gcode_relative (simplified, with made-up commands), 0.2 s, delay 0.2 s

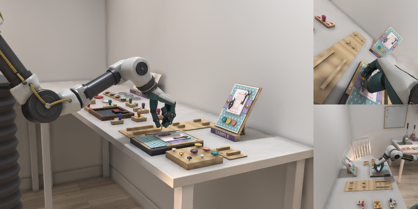R 564 -340 62, 0 0 -100, 98 -21 0, 8, tips 15 36 124, 24 59 126, 6 60 125, -10 40 63, -21 39 57. Base. Camera -246 -1261 379, 64 74 -20, 76 -65 1

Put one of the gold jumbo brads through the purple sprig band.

G91 G1 X0.1 Y0.2 Z-0.3 A0.0 B0.0 C0.0 S4.5
